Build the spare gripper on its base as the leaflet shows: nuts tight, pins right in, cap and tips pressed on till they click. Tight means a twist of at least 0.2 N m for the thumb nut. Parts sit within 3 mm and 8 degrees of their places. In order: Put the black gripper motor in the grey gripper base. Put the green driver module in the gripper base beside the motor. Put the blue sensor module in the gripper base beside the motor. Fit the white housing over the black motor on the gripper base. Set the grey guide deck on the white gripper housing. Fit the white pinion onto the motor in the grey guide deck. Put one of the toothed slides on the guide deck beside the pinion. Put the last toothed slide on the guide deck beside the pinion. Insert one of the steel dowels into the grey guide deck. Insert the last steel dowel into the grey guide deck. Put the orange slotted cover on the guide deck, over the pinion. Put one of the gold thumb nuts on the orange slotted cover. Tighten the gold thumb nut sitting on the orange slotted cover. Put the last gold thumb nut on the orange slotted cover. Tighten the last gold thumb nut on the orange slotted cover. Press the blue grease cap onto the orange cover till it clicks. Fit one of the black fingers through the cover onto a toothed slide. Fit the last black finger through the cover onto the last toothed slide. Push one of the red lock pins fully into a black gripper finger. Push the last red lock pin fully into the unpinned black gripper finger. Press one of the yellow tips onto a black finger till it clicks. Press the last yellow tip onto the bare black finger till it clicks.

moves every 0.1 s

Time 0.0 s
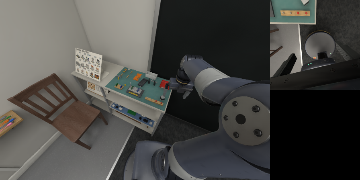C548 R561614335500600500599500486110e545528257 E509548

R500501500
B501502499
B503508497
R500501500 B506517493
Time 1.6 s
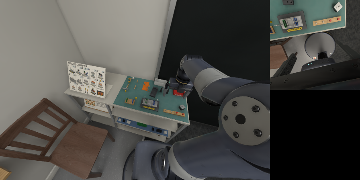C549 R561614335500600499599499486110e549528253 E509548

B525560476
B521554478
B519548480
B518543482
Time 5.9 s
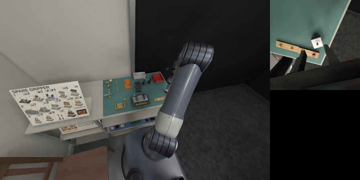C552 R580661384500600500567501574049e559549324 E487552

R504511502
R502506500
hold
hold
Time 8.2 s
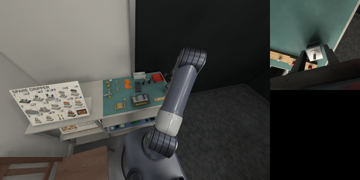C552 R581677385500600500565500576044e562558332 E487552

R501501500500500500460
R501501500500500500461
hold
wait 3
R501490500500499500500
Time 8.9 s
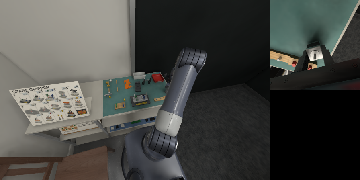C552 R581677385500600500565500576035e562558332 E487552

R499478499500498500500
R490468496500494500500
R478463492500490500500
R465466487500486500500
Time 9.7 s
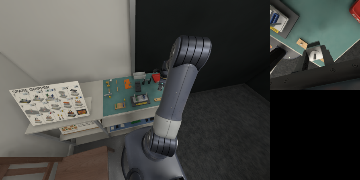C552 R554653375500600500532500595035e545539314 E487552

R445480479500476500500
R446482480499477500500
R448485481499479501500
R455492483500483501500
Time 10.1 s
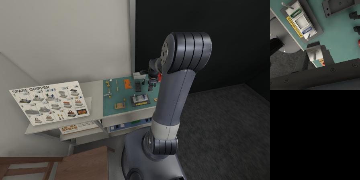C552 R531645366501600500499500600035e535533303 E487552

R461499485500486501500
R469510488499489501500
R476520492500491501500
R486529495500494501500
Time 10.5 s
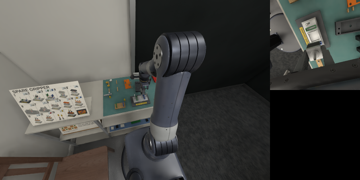C552 R516649361501600500481500598035e530532302 E487552

R494533497500496500500
R499530499500497500500
R501521500
R502511499
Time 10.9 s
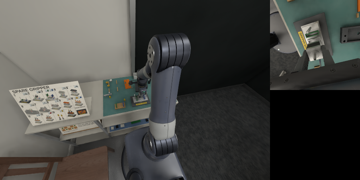C552 R514661360500600500476500597035e527536310 E487552

R501505499
hold
hold
hold
R501501501
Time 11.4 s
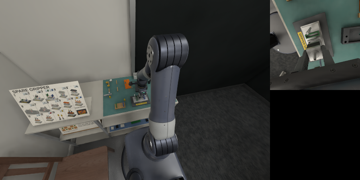C552 R514662360500600500476500597035e527537311 E487552

R501502502
R501503501
R501503500
R501504500
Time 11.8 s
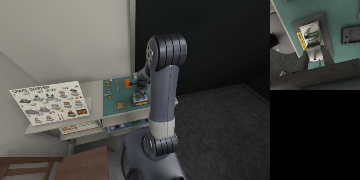C552 R514664361500600500476500597035e527537312 E487552

R501504500
R501504500
R501504499
R501504499
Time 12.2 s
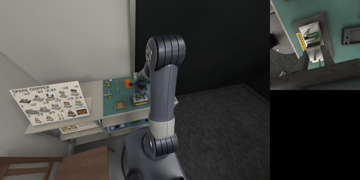C552 R514665361500600500476500597035e527538313 E487552

R502505500
R502505500
R501504500
hold
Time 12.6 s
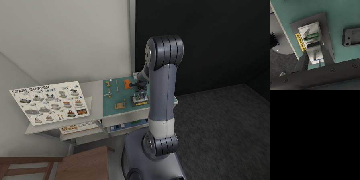C552 R514667361500600500476500597035e526539315 E487552

hold
R501502500500500500510
R501502500500500500508
hold
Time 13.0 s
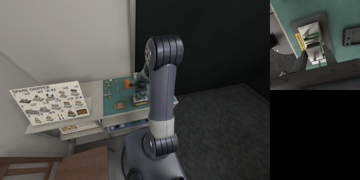C552 R514667361500600500476500597043e526539315 E487552

hold
R502494499
R502483499
R499478499
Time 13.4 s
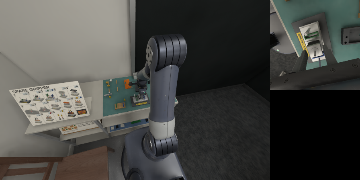C552 R514662361500600500476500597043e527538312 E487552

R495480498
R484487494500500501507
R468497489
R453504485500500500500
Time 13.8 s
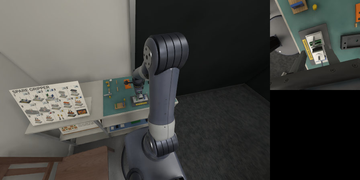C552 R503658357500600500477500597050e524535307 E487552

R444508482
R440509480
R438510479
R440511481
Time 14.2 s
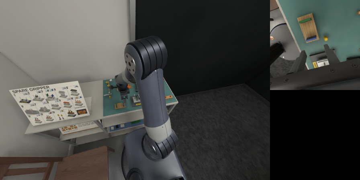C552 R477662348501600500476500597050e512537306 E487552

R448513483
R461515487
R477516493
R491514497
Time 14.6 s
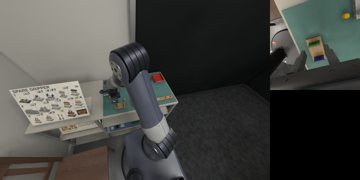C552 R462668343501600500476500597050e501542306 E487552

R498508499
R500504500
hold
hold
hold
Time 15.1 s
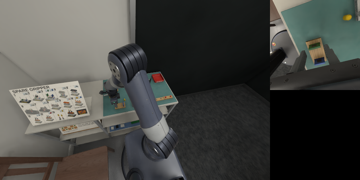C552 R462669343500600500477500597050e499543307 E487552

R502506499
R501513499
R501515499
R501513500
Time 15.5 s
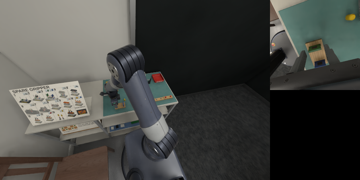C552 R462673343500600500476500597050e498545309 E487552

R502510499
R501507500
hold
hold
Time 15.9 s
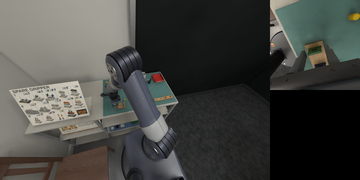C552 R462676343500600500476500597050e496547311 E487552

R501500499500500500460
R501500499500500500460
R502501500500500500460
R502501500500500500462
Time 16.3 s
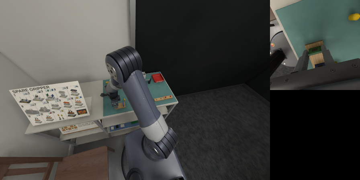C552 R462676343500600500476500597035e496547311 E487552

hold
hold
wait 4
R501491500
R504480501
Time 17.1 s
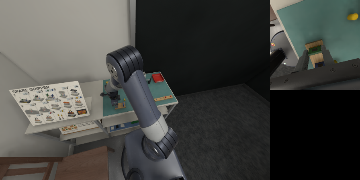C552 R462673343500600500476500597035e497546310 E487552

R514470504
R525466508
R537465512
R546468515
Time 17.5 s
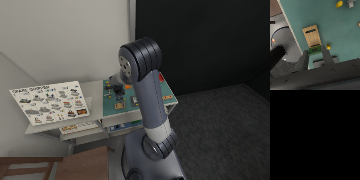C552 R474659347500600500476500597035e508538304 E487552

R550469517
R550470517
R547472516
R545474515
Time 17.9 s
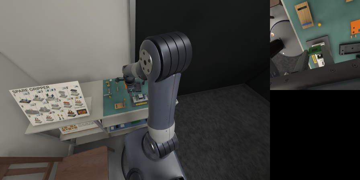C552 R494646355500600500477500597035e522532298 E487552

R539482513
R531493510
R520509507
R509524503
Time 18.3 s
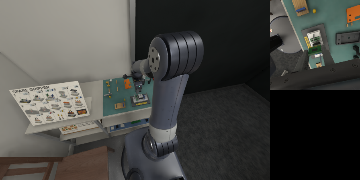C552 R505645359500600500477500597035e527531298 E487552

R504536501
R502540500
R501532500
R501521500
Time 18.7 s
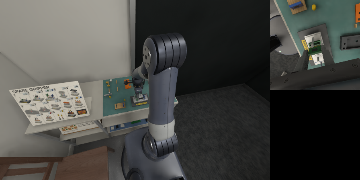C552 R506659359500600500476500597035e524535308 E487552

R501511500
R501505499
R501502499
hold
hold
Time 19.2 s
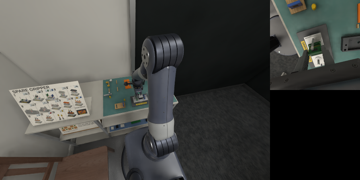C552 R505661359500600500477500597035e523537310 E487552

R501503500
R501506499
R501506499
R501505500
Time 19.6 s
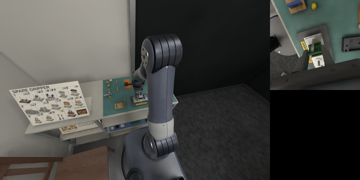C552 R505663358500600500477500597035e523537311 E487552

R501505500
R501505500
R502505500
R502506500
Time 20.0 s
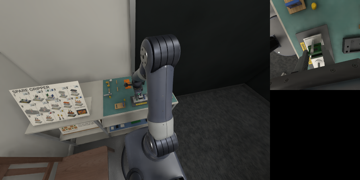C552 R505665359500600500477500597035e523538312 E487552

R501506499
R501506499
hold
R502502500
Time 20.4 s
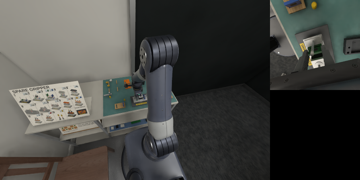C552 R505667358500600500476500597035e522539313 E487552

hold
hold
R502502500500500500510
R501502500500500500508
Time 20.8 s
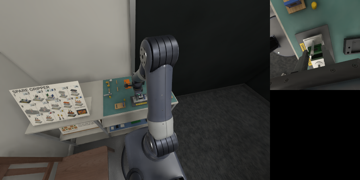C552 R505667359500600500477500597040e522539314 E487552

R501501500
hold
R502495500
R502486500
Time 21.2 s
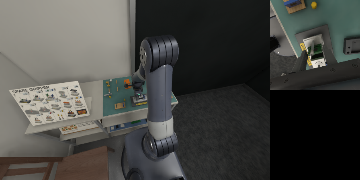C552 R505666358500600500477500597043e523539313 E487552

R500480499
R498479498
R490487496500500500507
R478497491
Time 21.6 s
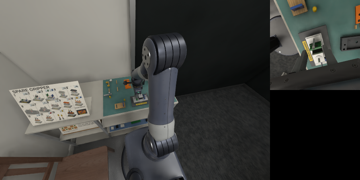C552 R503658358500600500477500597046e523535307 E487552

R465505486
R455510482
R453515481
R459518483
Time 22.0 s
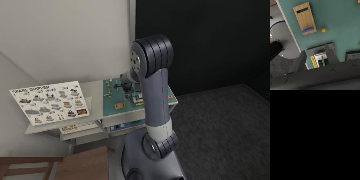C552 R485662350501600500476500597050e514537306 E487552

R471518487
R485516493
R494513497
R499508499
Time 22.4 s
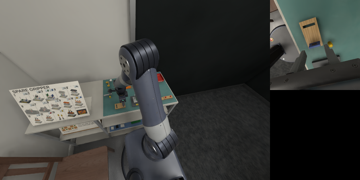C552 R476668347500600500477500597050e507540309 E487552

R501504500
hold
hold
hold
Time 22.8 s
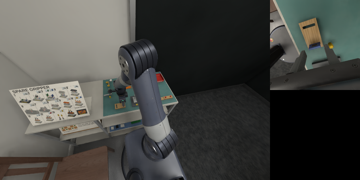C552 R476669347500600500477500597050e507541309 E487552

R501507500
R501513499
R501515499
R501513499
